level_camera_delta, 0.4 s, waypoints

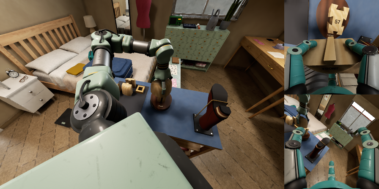R 460 198 11, -11 7 99, 99 -6 12, 142, tips 0 -82 147, 71 41 147, -71 41 147. L 127 431 434, 13 99 -2, 86 -10 51, 80, tips 0 49 147, 41 -29 147, -39 -21 148. Base. Head 58 49. Camera 687, 0 76 66, 100 0 0

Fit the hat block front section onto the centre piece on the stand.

R499500500500500500500 L516521500502518498486t500494499i488500499m519510496 B500500500 E499500
